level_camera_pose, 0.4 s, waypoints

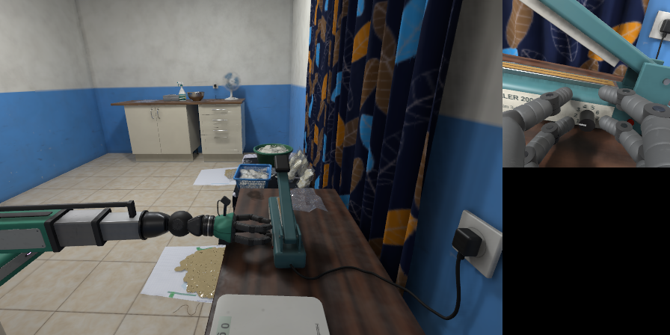R 35 410 620, 99 10 -1, 1 -20 -98, 26, tips 18 -22 146, 18 21 147, -18 22 147, -18 -21 147. Camera 458, -1 33 94, 100 2 0
R509603405599510499501480402026t500500500i500500500m500500500r500500500

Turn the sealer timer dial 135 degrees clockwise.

R509603406599511499503460408017t500504500i500494500m500494500r500505500
